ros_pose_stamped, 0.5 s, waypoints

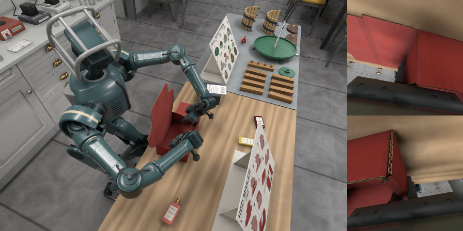R 382 -144 818, -57 10 -82, -11 -99 -4, 11. L 423 82 804, -56 7 -82, -12 -99 0, 2. Base. Camera 508 -668 1706, -12 65 -75, 98 19 0
right_pose: {position: {x: 0.3822, y: -0.1445, z: 0.8184}, orientation: {x: -0.952, y: 0.048, z: 0.299, w: 0.037}}
right_gripper: {position: 0.0109}
left_pose: {position: {x: 0.4230, y: 0.0816, z: 0.8041}, orientation: {x: -0.954, y: 0.057, z: 0.295, w: 0.017}}
left_gripper: {position: 0.0025}
base: {forward: 0.0000, left: 0.0000, turn_left: 0.000}

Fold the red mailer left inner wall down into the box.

right_pose: {position: {x: 0.3817, y: -0.1479, z: 0.8153}, orientation: {x: -0.953, y: 0.053, z: 0.298, w: 0.010}}
right_gripper: {position: 0.0089}
left_pose: {position: {x: 0.4224, y: 0.0826, z: 0.7993}, orientation: {x: -0.953, y: 0.054, z: 0.298, w: 0.016}}
left_gripper: {position: 0.0000}
base: {forward: -0.0001, left: 0.0000, turn_left: 0.000}
